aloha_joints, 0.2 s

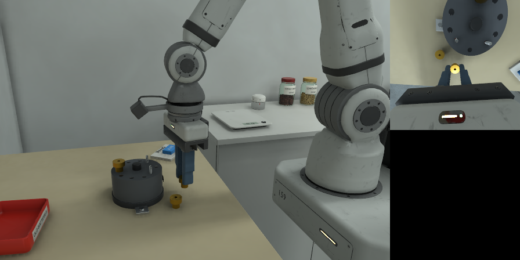R joints 9 10 137 0 32 -17, 397 -53 45, 0 0 -100, 14 -99 0, 21. Torso joints 484. Base. Camera 552 519 343, -28 -90 -32, -96 29 1
[0.154, 0.183, 2.394, -0.007, 0.561, -0.294, 0.19, 0.484, 0.000, 0.000, 0.000]

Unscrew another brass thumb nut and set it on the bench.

[0.157, 0.225, 2.405, 0.001, 0.509, 0.027, 0.10, 0.484, 0.000, 0.000, 0.000]
